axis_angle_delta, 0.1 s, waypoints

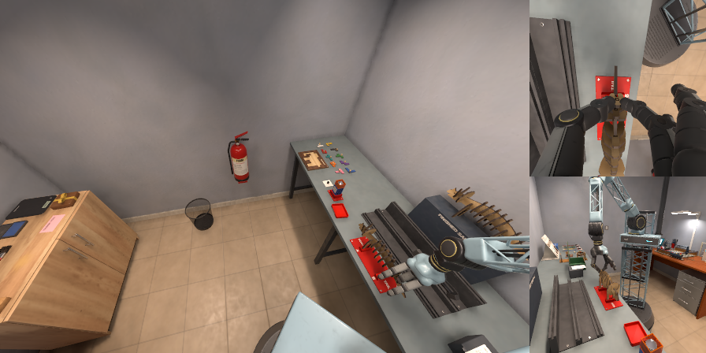R 519 -128 140, -6 7 -100, -72 69 10, 5, tips 0 -16 175, 30 97 176, 0 13 177, -30 94 177. Base. Camera 8 247 978, 59 39 -71, 55 -83 0

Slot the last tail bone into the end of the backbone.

position: 0.0 0.0 -0.5; rotation: -0.79 0.21 -0.58 1.2; gripper: 0.0; thumb: 0.0 2.5 -1.3; index: 0.0 0.0 0.0; middle: 0.0 -3.9 -2.3; ring: 0.0 0.0 0.0
base: 0.1 0.0 0.0
